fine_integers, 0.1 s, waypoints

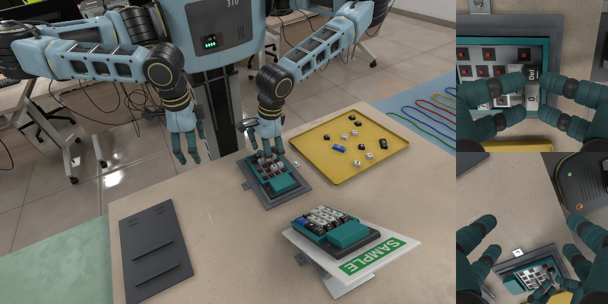R 368 -216 135, 0 0 -100, -90 43 0, 70, tips 19 -43 131, 19 43 131, -19 43 131, -19 -43 131. L 398 -30 40, 0 -17 -99, -100 1 0, 10, tips 19 13 109, 19 -13 109, -19 -13 108, -19 13 109. Base. Camera 817 -248 543, -67 18 -72, 39 91 -13
36846,-21600,13452,16778,-26538,-55,6986,1870,-4335,13121,1857,4272,13135,-1857,4311,13114,-1857,-4336,13094,39782,-2992,4024,21262,-21407,1849,997,1857,1344,10877,1857,-1272,10877,-1857,-1320,10843,-1857,1334,10873,0,0,0

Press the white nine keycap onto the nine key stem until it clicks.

36848,-21593,13431,16774,-26531,-36,6987,1872,-4388,13052,1857,4322,13110,-1857,4278,13115,-1857,-4326,13090,41677,5681,4427,23075,-19587,2014,1630,1857,1612,10875,1857,-1606,10879,-1857,-1656,10849,-1857,1611,10866,22,0,-6
